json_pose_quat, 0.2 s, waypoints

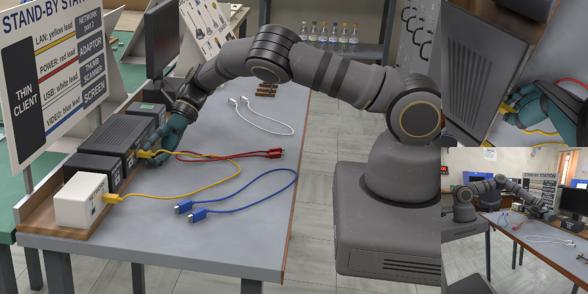R 576 -84 40, 40 91 -7, 1 -8 -100, 10, tips 13 27 104, 24 49 106, 4 50 106. Base. Camera 253 924 552, 14 -89 -43, -99 -17 2
{"arm": {"position": [0.576, -0.084, 0.040], "rotation": [0.666, -0.718, 0.136, -0.151], "gripper": 0.010, "thumb": [0.013, 0.027, 0.104], "index": [0.024, 0.049, 0.106], "middle": [0.004, 0.050, 0.106]}, "base": [0.000, 0.000, 0.000]}

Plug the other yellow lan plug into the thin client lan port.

{"arm": {"position": [0.577, -0.084, 0.042], "rotation": [0.666, -0.718, 0.136, -0.152], "gripper": 0.013, "thumb": [0.013, 0.025, 0.104], "index": [0.026, 0.050, 0.105], "middle": [0.004, 0.051, 0.106]}}
